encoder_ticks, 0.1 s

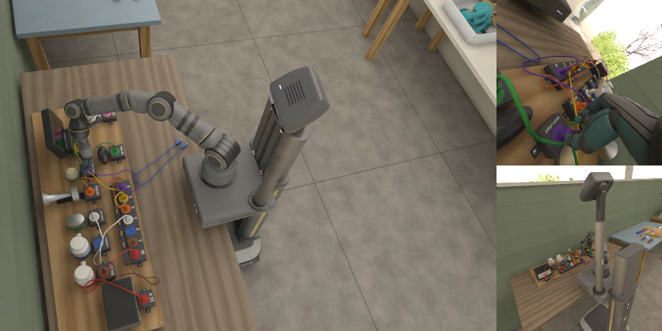R joints 51 66 39 55 3 79 -127, 527 -174 90, 18 6 -98, -8 100 4, 14, tips 13 21 104, 13 58 105, 6 37 61. Torso joints 578. Base. Camera 423 656 1556, -30 -40 -87, -93 32 17
2627,2804,2489,2679,2080,2952,602,14,13,21,104,13,58,105,6,37,61,578,0,0,2048

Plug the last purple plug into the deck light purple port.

2628,2734,2480,2698,2067,3062,643,17,13,19,104,13,60,105,5,37,64,578,0,0,2048
